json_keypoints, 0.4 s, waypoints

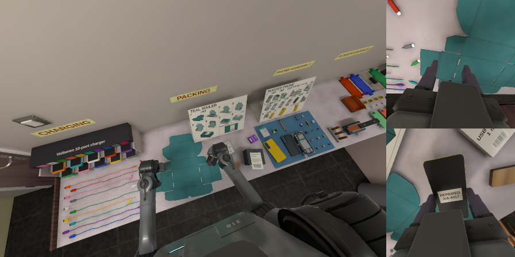R 308 -215 908, 0 0 -100, -69 -72 0, 72. L 336 158 974, -1 -7 -100, -14 -99 7, 56. Base. Head -20 69. Camera 213 -19 1848, 34 -12 -93, -34 -94 0
{"right": {"points": [308.6, -214.9, 1027.8, 340.0, -181.8, 907.7, 276.4, -247.8, 907.9]}, "left": {"points": [336.7, 166.4, 1093.3, 330.2, 120.8, 976.2, 341.0, 195.8, 971.0]}, "base": [0.0, 0.0, 0.000], "head": [-0.350, 1.200]}

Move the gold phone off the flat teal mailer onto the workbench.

{"right": {"points": [327.4, -229.2, 1027.7, 345.9, -191.0, 907.6, 307.9, -267.8, 907.9]}, "left": {"points": [337.2, 166.7, 1093.6, 330.7, 121.1, 976.5, 341.5, 196.2, 971.3]}, "base": [-0.1, -0.2, 0.000]}
